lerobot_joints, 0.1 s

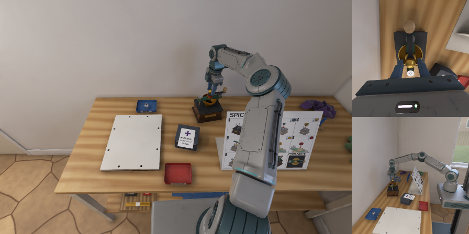R joints 29 64 49 59 -45 73 -90, 724 -89 192, 1 0 -100, -97 -23 -1, 37. Torso joints 591. Base. Head -3 49. Camera 2 146 800, 66 -3 -75, -5 -100 0
{"j1.pos": 28.8, "j2.pos": 63.7, "j3.pos": 49.0, "j4.pos": 59.4, "j5.pos": -45.0, "j6.pos": 73.3, "j7.pos": -89.8, "grip.pos": 34, "t1.pos": 591.2, "forward.pos": 0.0, "left.pos": 0.0, "turn_left.pos": 0.0, "pan.pos": -2.9, "tilt.pos": 48.7}

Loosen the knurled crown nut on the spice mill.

{"j1.pos": 26.8, "j2.pos": 61.8, "j3.pos": 43.3, "j4.pos": 59.4, "j5.pos": -39.4, "j6.pos": 71.3, "j7.pos": -61.6, "grip.pos": 34, "t1.pos": 591.1, "forward.pos": 0.0, "left.pos": 0.0, "turn_left.pos": 0.0, "pan.pos": -2.9, "tilt.pos": 48.6}
